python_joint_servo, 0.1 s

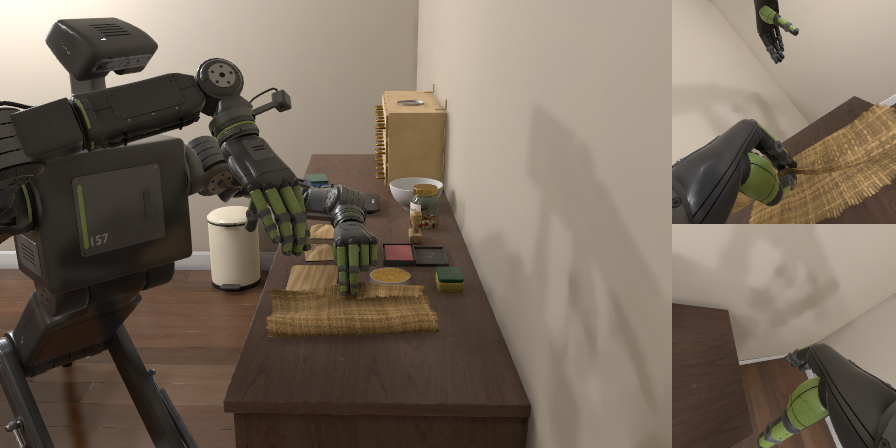R joints 117 9 -86 87 -100 92 -103, 490 48 1048, 0 0 -100, 100 0 0, 96, tips 15 -12 123, 21 106 124, 4 106 125, -13 107 122, -28 104 102. L joints -30 59 31 131 93 -37 -26, 396 279 864, 45 -34 -82, -65 50 -57, 0, tips 15 -29 123, 23 -45 124, 6 -44 124, -11 -43 56, -22 -42 51. Torso joints 284. Camera 1220 -502 1358, -70 64 -31, 68 74 -1
right.servo_j([2.040, 0.159, -1.496, 1.512, -1.746, 1.607, -1.798])
right.gripper.move(0.096)
right.move_thumb(0.015, -0.012, 0.123)
right.move_index(0.021, 0.106, 0.124)
right.move_middle(0.004, 0.106, 0.125)
right.move_ring(-0.013, 0.107, 0.122)
right.move_little(-0.028, 0.104, 0.102)
left.servo_j([-0.526, 1.027, 0.546, 2.283, 1.618, -0.645, -0.455])
left.gripper.move(0.000)
left.move_thumb(0.015, -0.029, 0.123)
left.move_index(0.023, -0.045, 0.124)
left.move_middle(0.006, -0.044, 0.124)
left.move_ring(-0.011, -0.043, 0.056)
left.move_little(-0.022, -0.042, 0.051)
torso.move(0.284)

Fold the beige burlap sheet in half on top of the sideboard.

left.servo_j([-0.565, 0.946, 0.583, 2.260, 1.700, -0.688, -0.601])
left.move_thumb(0.017, -0.040, 0.120)
left.move_index(0.021, -0.040, 0.122)
left.move_middle(0.006, -0.041, 0.121)
left.move_ring(-0.011, -0.043, 0.055)
left.move_little(-0.021, -0.041, 0.051)
